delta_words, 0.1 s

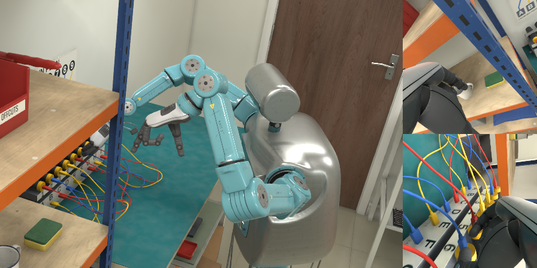R -279 1018 1718, -58 80 18, -26 3 -97, 10, tips 17 29 107, 18 65 108, 6 43 73. L -14 665 1175, 0 100 0, 100 0 9, 72, tips 15 12 123, 16 -105 124, 6 -44 74. Base. Camera 1938, 7 46 89, 99 -14 0

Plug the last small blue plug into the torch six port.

R right 27 up 21 near 8 tipaway 0 open 2t500497500i500502500m500500501 L right 0 open 1t500500500i500500500m500500500 B500500500
